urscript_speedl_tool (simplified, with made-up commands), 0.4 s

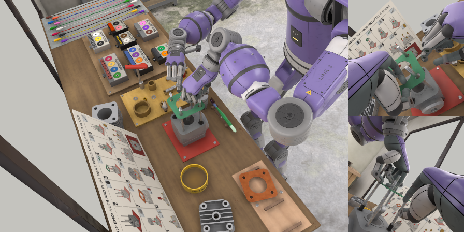R -64 724 654, -5 59 -80, -4 -81 -59, 6, tips 15 32 124, 16 62 125, 6 44 74, -10 40 66. L -6 722 594, 4 100 -4, 89 -2 45, 4, tips 17 -33 106, 18 -59 108, 6 -45 64, -10 -42 57. Base. Camera 891, -9 80 59, 99 11 0

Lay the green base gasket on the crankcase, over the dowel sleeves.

right: speedl(in_tool([0.001, 0.049, 0.046, 0.00, 0.00, 0.00]), a=5)
right: rq_move(237)
right: set_thumb([0.000, 0.000, 0.000])
right: set_index([0.000, 0.000, 0.000])
right: set_middle([0.000, 0.000, 0.000])
right: set_ring([0.000, 0.000, 0.000])
left: speedl(in_tool([0.001, -0.001, 0.003, 0.00, 0.00, 0.00]), a=5)
left: rq_move(253)
left: set_thumb([0.000, 0.000, 0.000])
left: set_index([0.000, 0.000, 0.000])
left: set_middle([0.000, 0.000, 0.000])
left: set_ring([0.000, 0.000, 0.000])
set_base([0.000, 0.000, 0.000])
